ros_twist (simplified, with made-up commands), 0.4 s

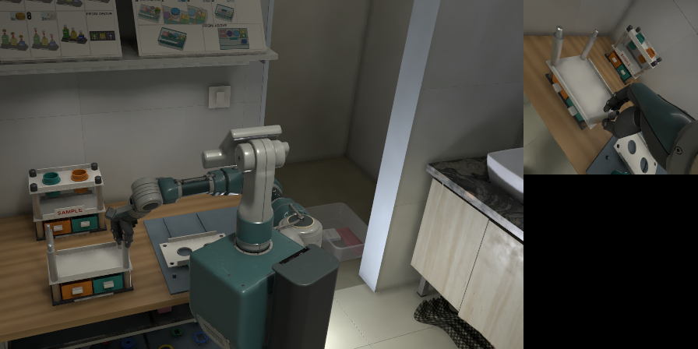R 563 0 178, -2 -2 -100, 100 6 -3, 12, tips 16 32 124, 24 59 125, 6 60 125, -10 42 56, -22 42 51. Base. Camera -563 638 1092, 61 -64 -47, -70 -71 7

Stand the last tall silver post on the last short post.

twist: {linear: {x: 0.000, y: -0.002, z: 0.001}, angular: {x: -0.02, y: 0.01, z: 0.00}}
gripper: {position: 0.009}
thumb: {thumb_x: -0.001, thumb_y: -0.022, thumb_z: 0.005}
index: {index_x: 0.003, index_y: 0.013, index_z: 0.003}
middle: {middle_x: 0.001, middle_y: 0.011, middle_z: 0.004}
ring: {ring_x: 0.000, ring_y: 0.000, ring_z: 0.000}
little: {little_x: 0.000, little_y: 0.000, little_z: 0.000}
cmd_vel: {linear: {x: 0.000, y: 0.000}, angular: {z: 0.000}}
